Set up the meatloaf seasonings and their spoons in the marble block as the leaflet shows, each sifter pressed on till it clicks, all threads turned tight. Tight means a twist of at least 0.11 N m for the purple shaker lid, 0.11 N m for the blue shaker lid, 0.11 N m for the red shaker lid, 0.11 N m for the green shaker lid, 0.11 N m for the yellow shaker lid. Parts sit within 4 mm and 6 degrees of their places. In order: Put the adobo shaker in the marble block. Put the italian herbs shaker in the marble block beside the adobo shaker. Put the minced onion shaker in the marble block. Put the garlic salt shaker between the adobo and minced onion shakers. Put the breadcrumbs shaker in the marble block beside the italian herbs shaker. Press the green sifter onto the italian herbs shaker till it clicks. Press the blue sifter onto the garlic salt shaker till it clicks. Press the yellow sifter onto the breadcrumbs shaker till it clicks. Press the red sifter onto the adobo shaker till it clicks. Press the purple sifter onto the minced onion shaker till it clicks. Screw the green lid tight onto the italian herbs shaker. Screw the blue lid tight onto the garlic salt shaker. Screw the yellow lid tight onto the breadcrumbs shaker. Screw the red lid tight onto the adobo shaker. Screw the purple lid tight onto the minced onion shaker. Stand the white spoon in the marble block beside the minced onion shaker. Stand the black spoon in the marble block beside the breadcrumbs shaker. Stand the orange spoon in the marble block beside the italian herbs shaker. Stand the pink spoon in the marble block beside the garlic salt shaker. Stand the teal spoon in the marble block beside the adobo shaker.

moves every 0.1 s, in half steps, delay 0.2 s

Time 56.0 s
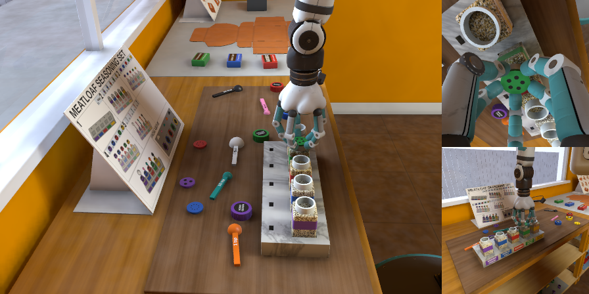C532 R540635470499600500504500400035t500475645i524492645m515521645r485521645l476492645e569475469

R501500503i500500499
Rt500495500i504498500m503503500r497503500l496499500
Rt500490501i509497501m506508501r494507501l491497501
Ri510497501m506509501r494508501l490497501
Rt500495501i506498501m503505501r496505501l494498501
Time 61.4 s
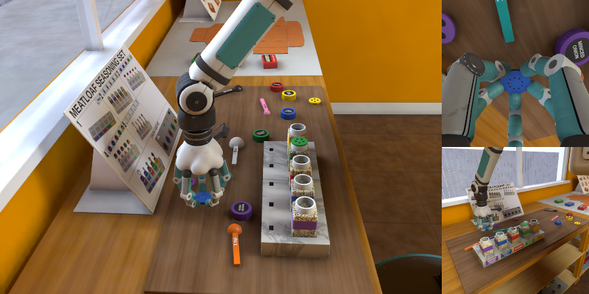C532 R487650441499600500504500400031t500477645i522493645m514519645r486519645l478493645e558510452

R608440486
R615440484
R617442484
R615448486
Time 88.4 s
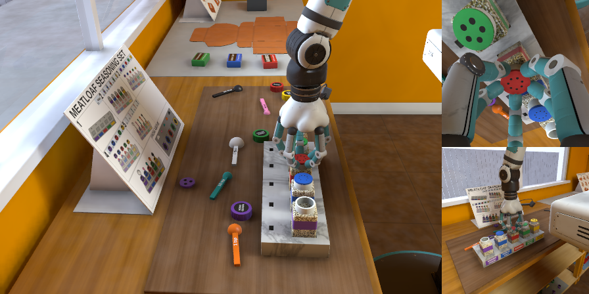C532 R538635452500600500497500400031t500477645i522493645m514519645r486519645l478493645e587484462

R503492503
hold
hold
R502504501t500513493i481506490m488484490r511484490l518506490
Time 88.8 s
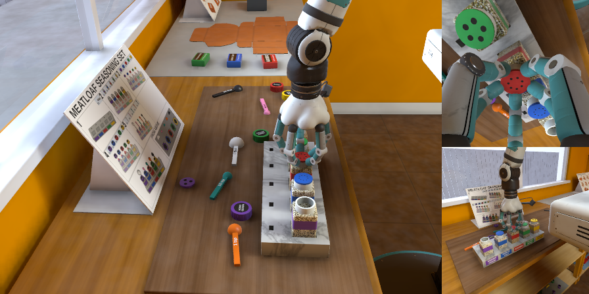C532 R538634452500600500497500400031t500477645i522493645m514519645r486519645l478493645e588483462

R502508501t500500501i499500500m500499500r500499500l501500500
R501506503t500499500i501500500m500501500r500501500l499500500
hold
Rt500500499i500500499m500500499r500500499l500500499
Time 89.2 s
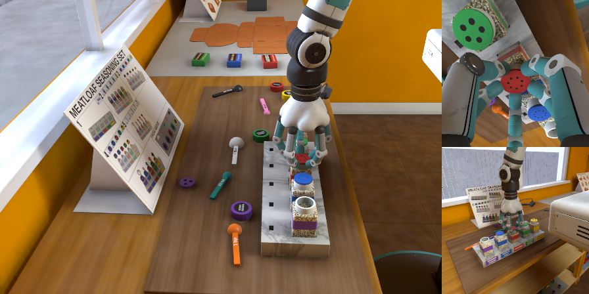C532 R538635452500600500497500400034t500475646i524493646m515520646r485520646l476492645e587484462

Rt500499499i500500499m500500499r500500499
Rt500495500i504498500m503503500r497503500l496499500
Rt500490501i509496501m506507501r494508501l491497501
Ri509496501m506508501r494508501l490497501
Ri506498501m504505501r496505501l494498501
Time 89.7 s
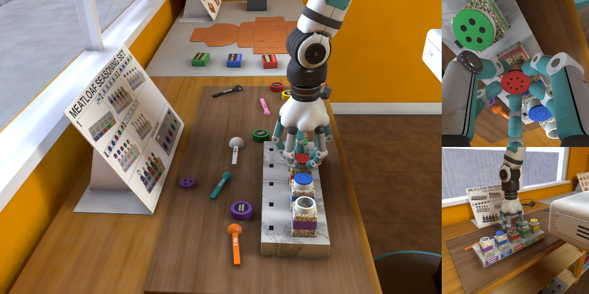C532 R538635452500600500497500400040t500472645i527492645m516523645r484522645l474492645e587484462

hold
R502494501
R495474503
R484456505
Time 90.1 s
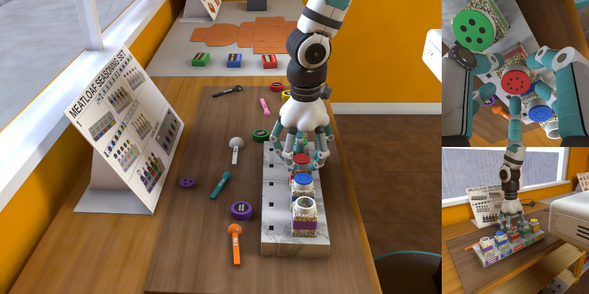C532 R538635452500600500497500400055t500464646i534489646m521529646r479529646l466489646e587484462

R451460513
R417476521
R396506526
R390532526
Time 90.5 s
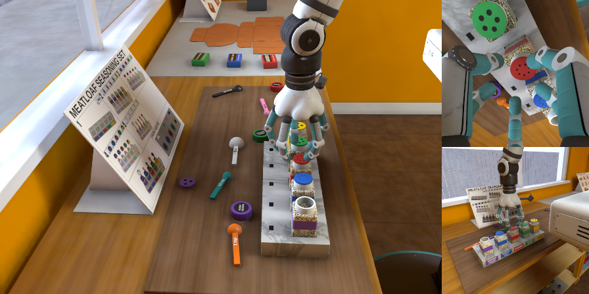C532 R530628454500600500497500400055t500464646i534489646m521529646r479529646l466489646e587483464

R390546526
R392546527
R392546525
R392548525
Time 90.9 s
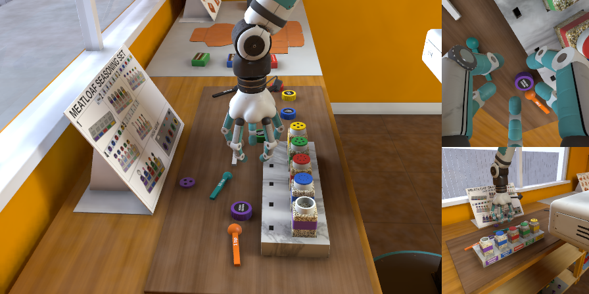C532 R506635459501600500497500400055t500464646i534489646m521529646r479529646l466489646e571498466

R397548524
R406544523
R424534519
R445524513
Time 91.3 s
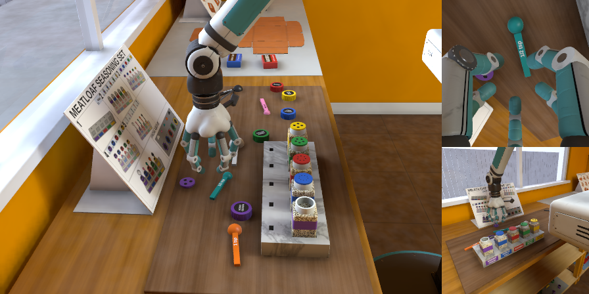C532 R482646465501600500497500400055t500464646i534489646m521529646r479529646l466489646e558519469

R470510507
R492502504
hold
hold
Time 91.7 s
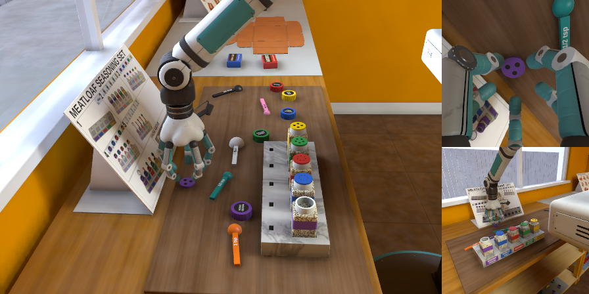C532 R472651467501600500497500400055t500464646i534489646m521529646r479529646l466489646e554528469

R501520503
R501540503
R501546503
R501536503499500502500
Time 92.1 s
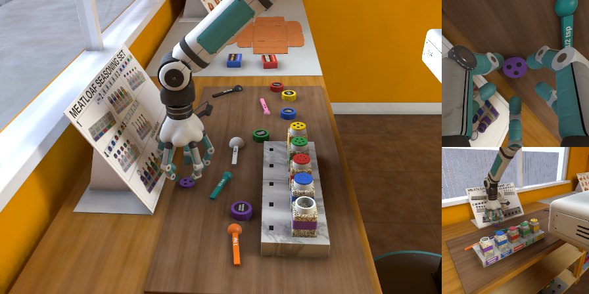C532 R472654467500600500497500400055t500464646i534489646m521529646r479529646l466489646e553531470

R502518501
R504504501
R504502501
Ri501500501
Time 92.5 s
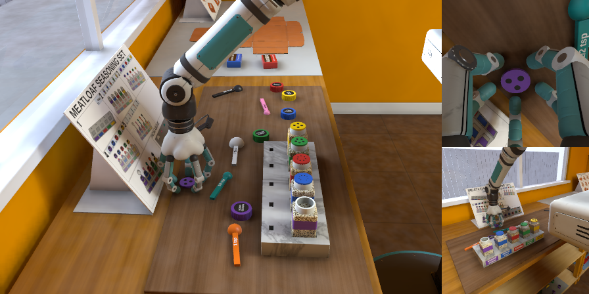C532 R471660467500600500497500400055t500464646i534489646m521528646r479529646l466489646e552535470

Rt500501501i500500501m499500501r501500501l501500501
Rt500504500i496501500m497497500r503497500l504501500
Rt500508500i493502500m495494500r505494500l507502500
Rt500510500i490503500m493491500r506491500l510503500
Rt500506500i495502500m497496500r503495500l505502500
Rt500511495i485505493m491487493r509487493l515505493
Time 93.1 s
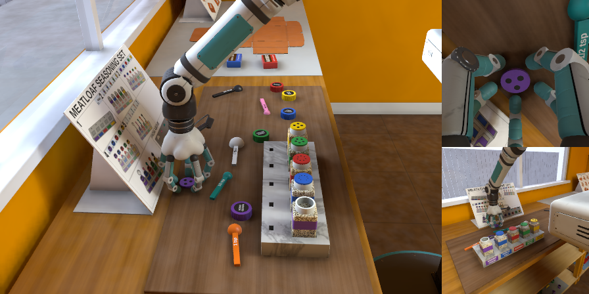C532 R471660467500600500497500400046t500470647i530490646m518525646r482525647l471490646e552535470

Rt500521489i472509483m482476483r518476483l529509483
Rt500527484i465512475m478470475r522470475l535511475
Ri467511477
R503492499m479472477r520472477l533511477
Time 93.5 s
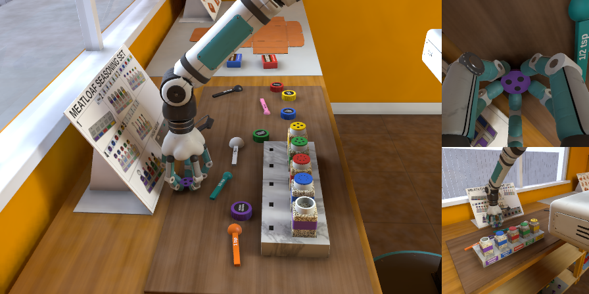C532 R471660467500600500497500400032t500476645i523492645m514519645r486519645l478493645e552535470

R507484498
R524474485
R545468467
R567458446
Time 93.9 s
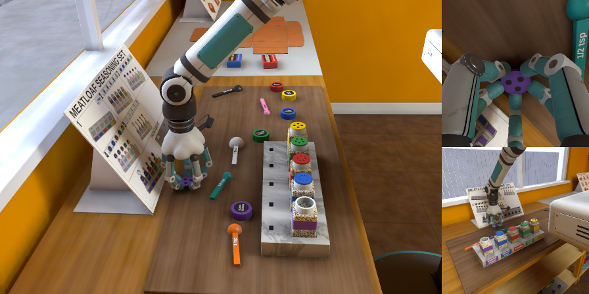C532 R472658467500600500497500400031t500477645i523492644m514519645r486519645l478493645e553531469

R584450431
R595446424
R599444424
R599444424
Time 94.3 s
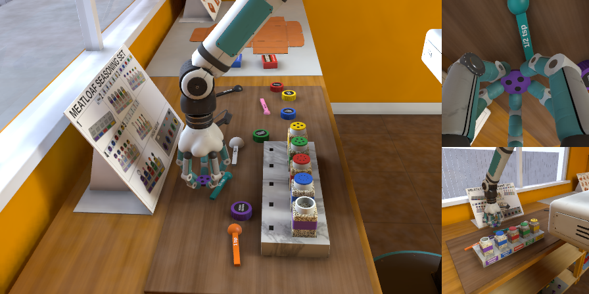C532 R488649453499600500497500400031t500477645i523492644m514519645r486519645l478493645e562512461

R598444421
R598444421
R598444421
R598448423
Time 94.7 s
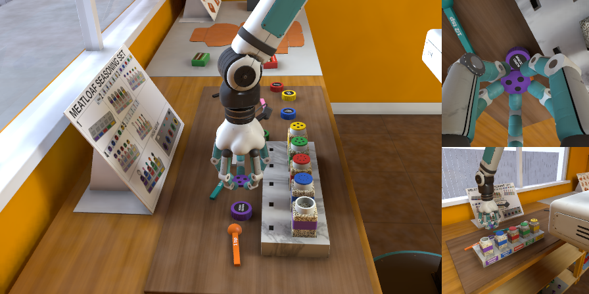C532 R509637436499600500497500400031t500477645i523492644m514519645r486519645l478493645e576495453

R592456427
R574478443
R554498459
R529502478l533509477
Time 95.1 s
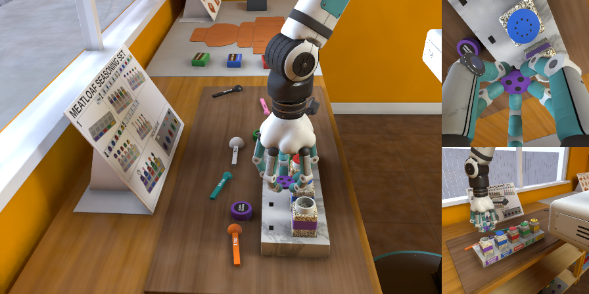C532 R529627419499600500497500400031t500477645i523492644m514519645r486519645l478493645e589486447

hold
hold
R501500503
R501502503
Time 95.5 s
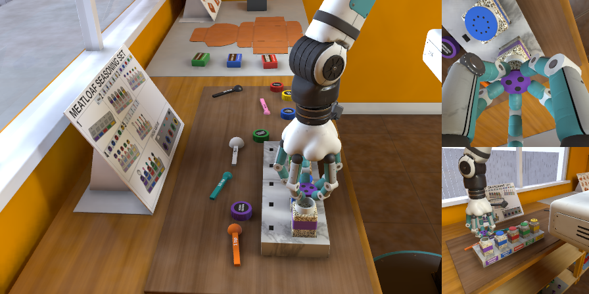C532 R534628415499600500497500400031t500477645i523492644m514519645r486519645l478493645e591485446

R501512503
R501524503
R501530503
R501530503
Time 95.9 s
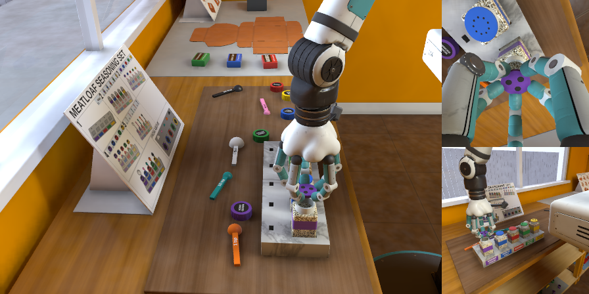C532 R534630415500600500497500400031t500477645i523492644m514519645r486519645l478493645e589487445

R502524501
R502520501
R502520501
R502526501i467511477l533511477
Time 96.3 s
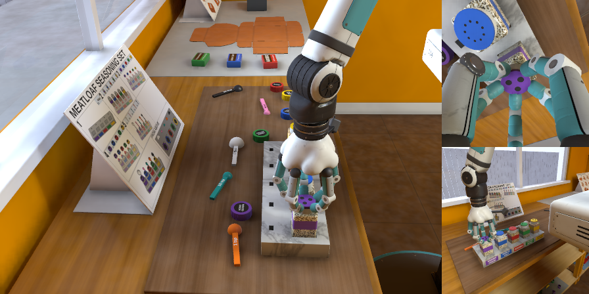C532 R534635415500600500497500400031t500477645i523492644m514519645r486519645l478493645e586490443

R503530503
R503532503
hold
hold
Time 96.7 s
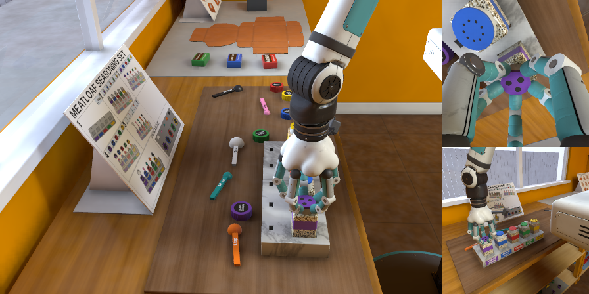C532 R534636415499600500497500400031t500477645i522492644m514519644r486519644l478493644e585490443

R503520503
R503508503
R503502503
R503494503
R501490503
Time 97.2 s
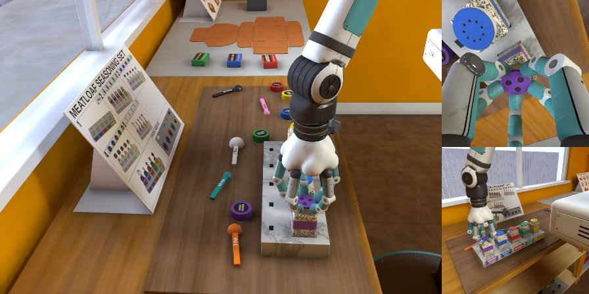C532 R534636415500600500497500400031t500477645i522493644m514519645r486519644l478493645e586490443

R502490501
R502492501
hold
hold
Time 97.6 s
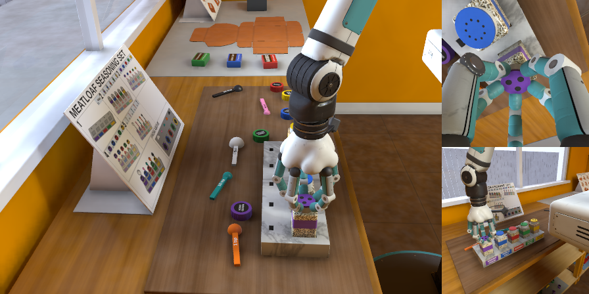C532 R534634415500600500497500400031t500477645i522493644m514519645r486519645l478493645e587489444

hold
hold
R503496503
hold
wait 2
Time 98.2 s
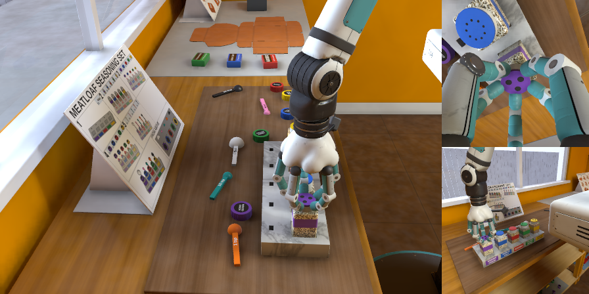C532 R534634415500600500497500400031t500477645i522493644m514519645r486519645l478493645e587489444

R502504501t500513493i482506490m488484490r511484490l519506490
R502508501t500499500i499500500m500499500r500499500l501500500
Ri501500500m500501500r500501500l499500500
R501500503
Rt500500499i500500499m500500499r500500499l500500499
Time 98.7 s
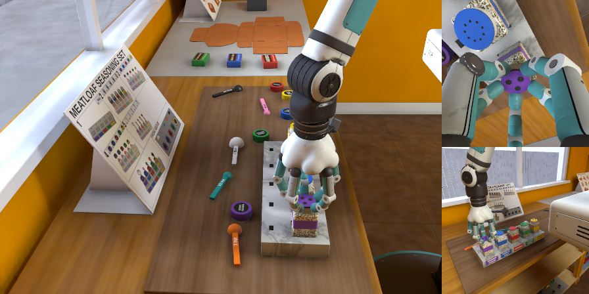C532 R534635415500600500497500400034t500475645i524492645m515520646r486520645l477492646e586489443

Rm500500499r500500499l500500499
Rt500495500i504499500m502503500r497503500l495498500
Rt500489501i510497501m506509501r493509501l489496501
Ri511496501m506510501r493509501l489496501
Rt500494501i507498501m504506501r496506501l493498501
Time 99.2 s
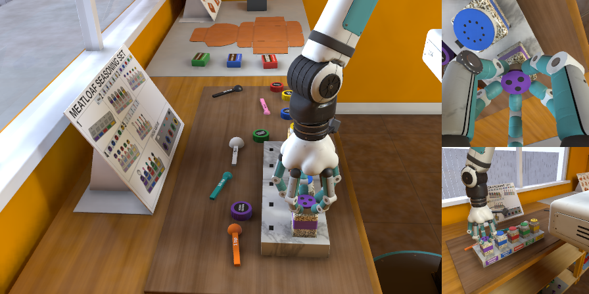C532 R534636415500600500497500400040t500472645i527491645m517522645r484522645l474492645e586489443

hold
R503494503i500500501
R502472507
R500450519500498500500
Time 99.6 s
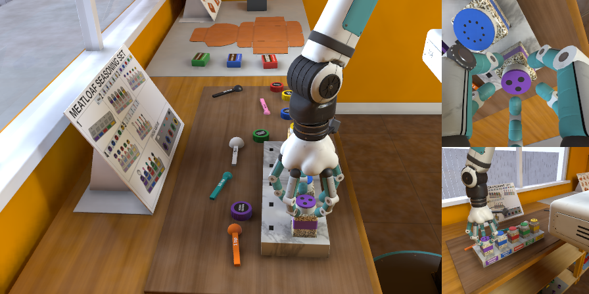C532 R534635415500600500497500400057t500463646i535489646m522530646r479530646l465489646e586489444

R495444551500494500500
R490450585500490500500
R486472609500488500500
R485494620500486500500
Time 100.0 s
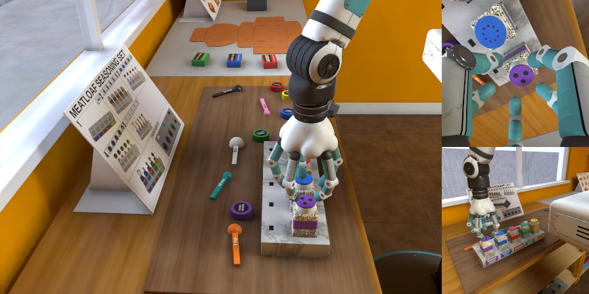C532 R533626423499600500500500400058t500463646i535489647m522530646r479530646l465489646e592482452

R484508623501486498500
R483514625502484501500
R485516626502482501500
R486516624502482501500
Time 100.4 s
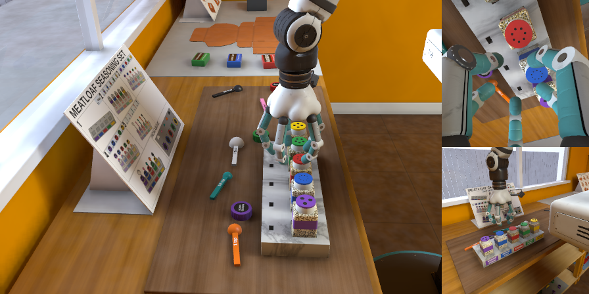C532 R530625449500600499511499401058t500463646i535489647m522530646r479530646l465489646e590481464

R486516624502482501500
R485516626502482501500
R483516625502482501500
R483518625502484501500
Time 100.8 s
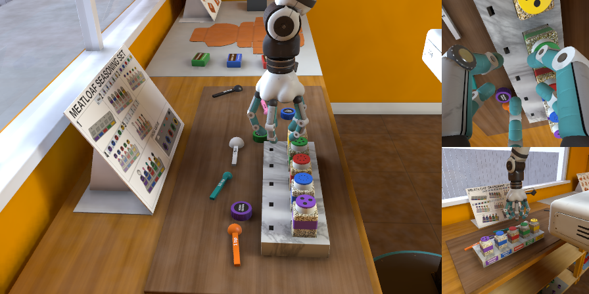C532 R526629476500600499524499403058t500463646i535489647m522530646r479530646l465489646e586484476

R484524623502484501500
R485532620502484501500
R486548605502486501500
R488564585502488501500
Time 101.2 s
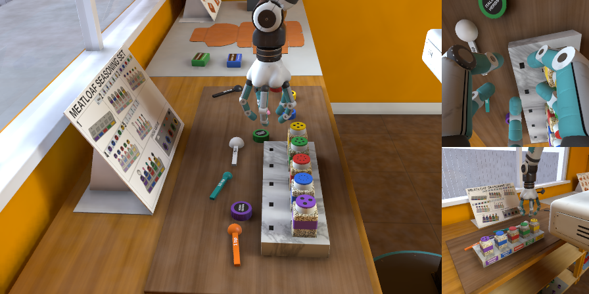C532 R523633503500600499536499407058t500463646i535489647m522530646r479530646l465489646e581490489

R493566552502490501500
R498556525
R500532506501498503500
R500510500
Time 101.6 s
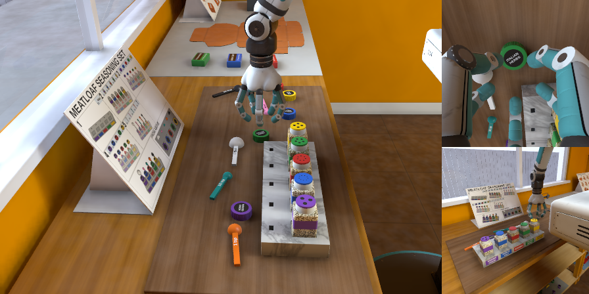C532 R521647519501600499544499410058t500463646i535489647m522530646r479530646l465489646e574501498

hold
hold
hold
hold
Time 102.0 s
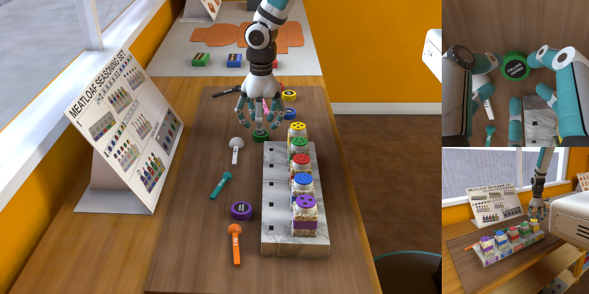C532 R520650519500600499544500410058t500463646i535489647m522530646r479530646l465489646e573502499

hold
hold
R501498498
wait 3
R504520501
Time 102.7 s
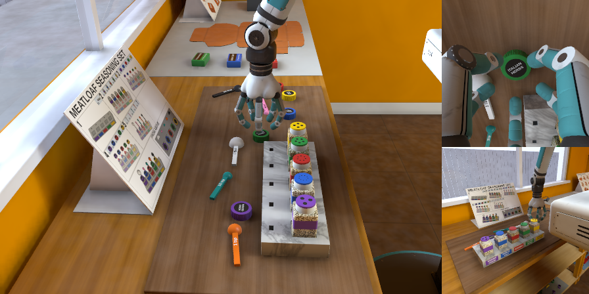C532 R520649519500600499544500410058t500463646i535489647m522530646r479530646l465489646e573502498

R504542501
R504546501
R504536501
R502518501502500501500
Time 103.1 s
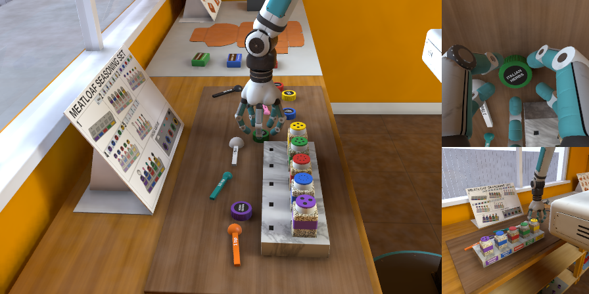C532 R521657519500600499544499410058t500463646i535489647m522530646r479530646l465489646e570507500

hold
R503498499500500500500
hold
Rt500501500i498501500m499499500r500499500l501500500
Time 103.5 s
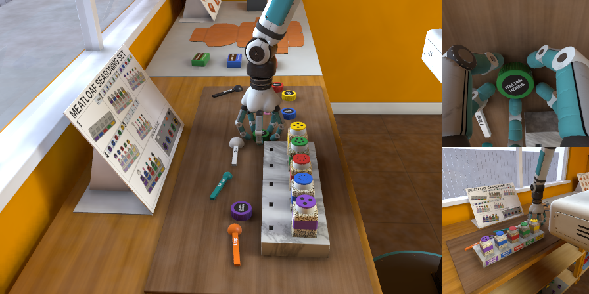C532 R521659519500600500544500410057t500463646i535489647m522530646r479530646l465489646e569509500

Rt500504500i495502500m497496500r502497500l504501500
Rt500504500
Rt500504500i495502500m497496500r502497500l504501500
Rt500504500i495501500m497496500r502497500l504501500
Rt500504500i496501500m497496500r502497500l504501500
Rt500503500r502497500l504501500
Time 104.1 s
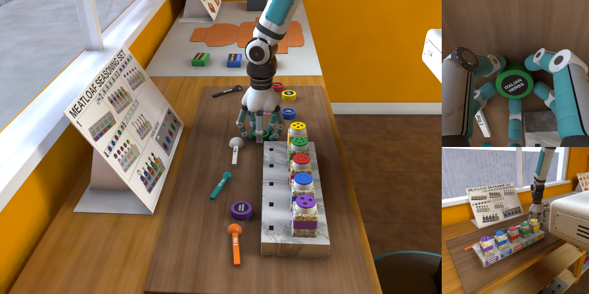C532 R521659519500600500544500410049t500468646i530491647m519526646r481527646l469490646e569509500

Rt500504499i493502497m497495498r503496498l506502498
Rt500512495i482506491m490486492r510486493l517505492
Rt500517491i475508485m485479486r515480487l524508486
R502494501t500514493i479507489m487483489r512483490l521507489
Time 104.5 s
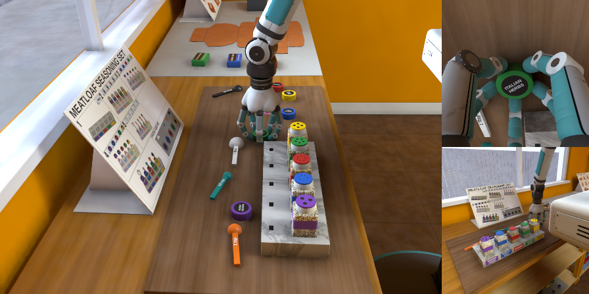C532 R521659519500600500544500410042t500471646i526491646m517523646r482524646l472491646e569509500

R503470499500498500500t500512494i481506491m489485491r510486492l518506491
R505442491500494500500i482505491
R511416474500478500500m490485491
R520402452500462500500
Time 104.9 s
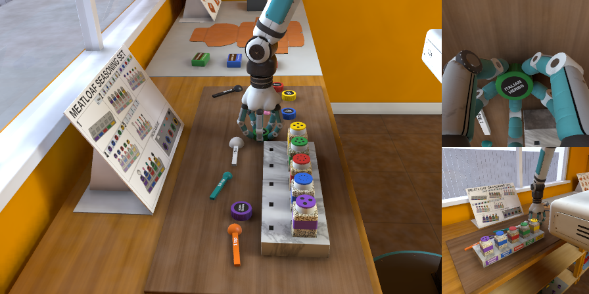C532 R521655519500600500546500411040t500472646i525492646m516522646r483523645l473491646e572504499

R531406426500452500500
R540422406500444500500
R544440393499440497500
R546454387499440497500
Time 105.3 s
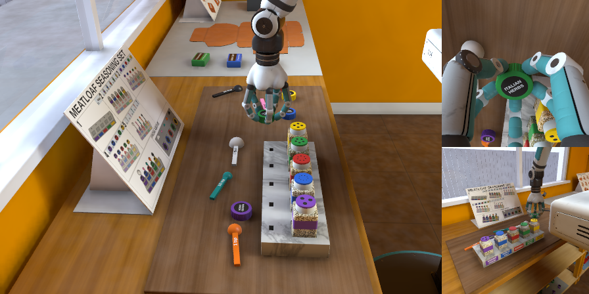C532 R526635506499600500570501429040t500472646i525492646m516522645r483523645l473491645e584487487

R546464387498444499500
R544472393498450499500
R536490413498464499500
R524508441498476499500
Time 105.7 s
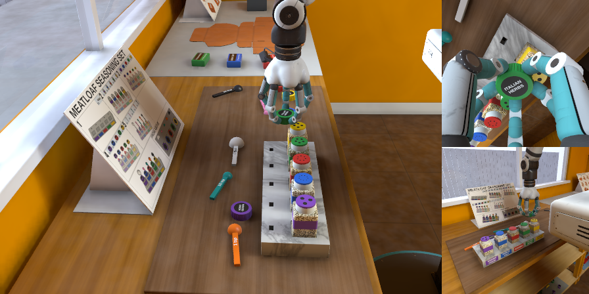C532 R535626481500600501594501465040t500472646i525492646m516522645r483523645l473491645e594478475

R514510471498488499500
hold
hold
hold
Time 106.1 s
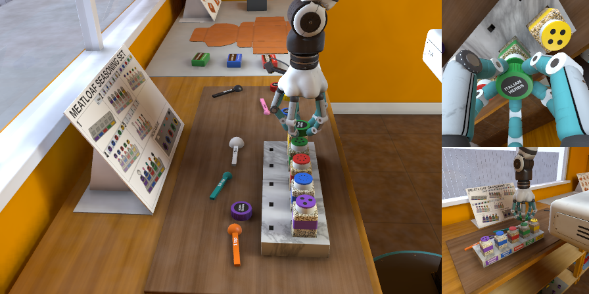C532 R540626470500600500598500480040t500472646i525492646m516522645r483523645l473491645e595478471

R502510501
R502522501
R503528503
R503528503
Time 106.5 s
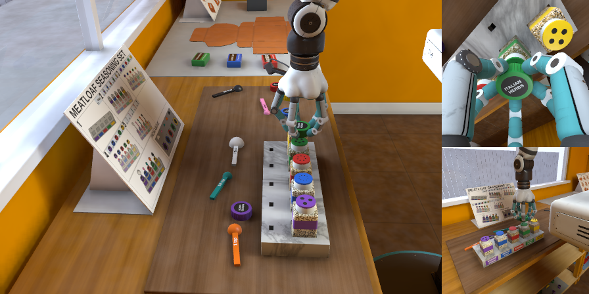C532 R540628470500600500598500480040t500472646i525492646m516522645r483523645l473491645e593479471

R504524501
R502520501
R502512501
R502504501500506500500
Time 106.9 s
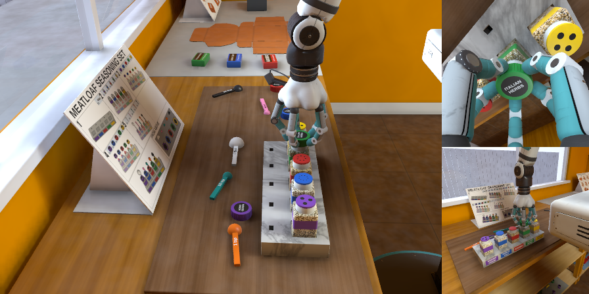C532 R540634470500600500598500480040t500472646i525492646m516522645r483523645l473491645e588482471

R502502501500544500500t500513494i481505491m489484491r510485492l519505491
R502502501500582500500
R501502503500600500500
R501502503500604500500
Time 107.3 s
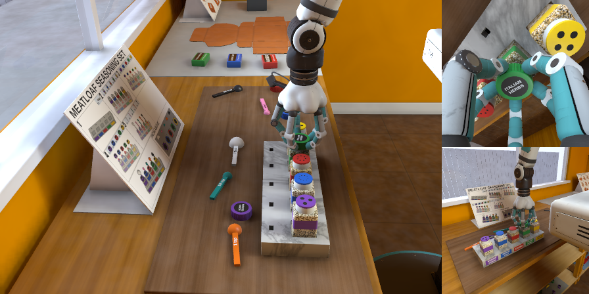C532 R540635470500600500591500458040t500472645i525492646m516522645r484523645l473491645e588482471

R500502500500604500500
R502502501500604500500
R501502503500604500500
R501502503500604500500
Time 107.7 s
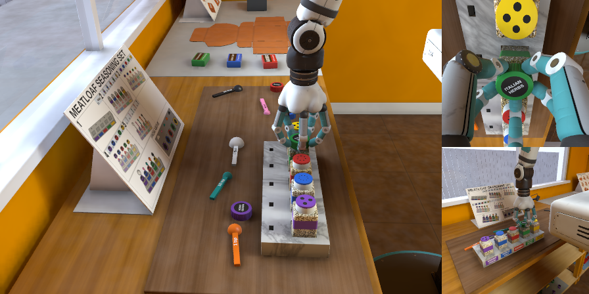C532 R540635470500600500536500407040t500472645i525492646m516522645r484523645l473491645e588483471

R501502503500604500500
R501502503500604500500
R501502503500604500500
R501502503500606500500
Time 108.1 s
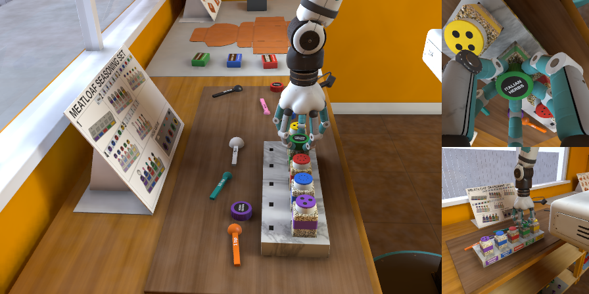C532 R540635470500600500459500409040t500472645i525492646m516522645r484523645l473491645e588483471

R501502503500606500500
R501502503500604500500r509484492
R503502503500604500500
R503502503499604502500
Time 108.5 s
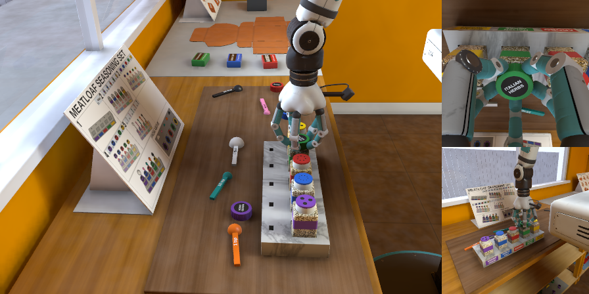C532 R540635470500600500406500465040t500472645i525492646m516522645r484523645l473491645e587483471

R503502503500604500500
R503502503498604499500
R503502503500604500500
R503502503500604500500
